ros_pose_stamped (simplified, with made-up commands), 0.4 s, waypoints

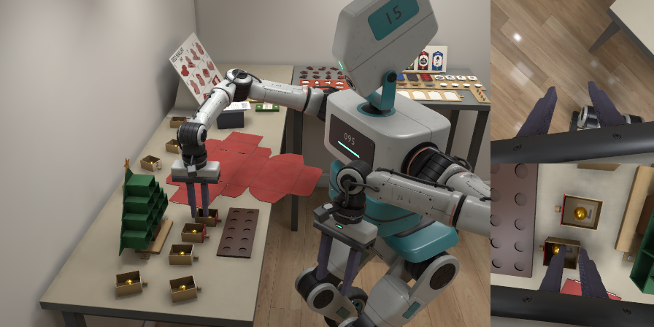R 542 -155 835, 0 0 -100, 85 -52 0, 23. L 374 288 883, 16 6 -98, 35 -94 0, 57. Base. Camera 851 926 1649, -34 -79 -50, -91 41 -3
right_pose: {position: {x: 0.5425, y: -0.1545, z: 0.8347}, orientation: {x: -0.873, y: -0.488, z: 0.000, w: 0.001}}
right_gripper: {position: 0.0233}
left_pose: {position: {x: 0.3739, y: 0.2877, z: 0.8827}, orientation: {x: -0.980, y: -0.177, z: -0.085, w: 0.016}}
left_gripper: {position: 0.0566}
base: {forward: 0.0000, left: 0.0000, turn_left: 0.000}

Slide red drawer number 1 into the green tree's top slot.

right_pose: {position: {x: 0.5390, y: -0.1537, z: 0.8505}, orientation: {x: -0.875, y: -0.484, z: -0.001, w: 0.001}}
right_gripper: {position: 0.0343}
left_pose: {position: {x: 0.3739, y: 0.2877, z: 0.8827}, orientation: {x: -0.980, y: -0.179, z: -0.086, w: 0.015}}
base: {forward: -0.0001, left: 0.0000, turn_left: 0.000}
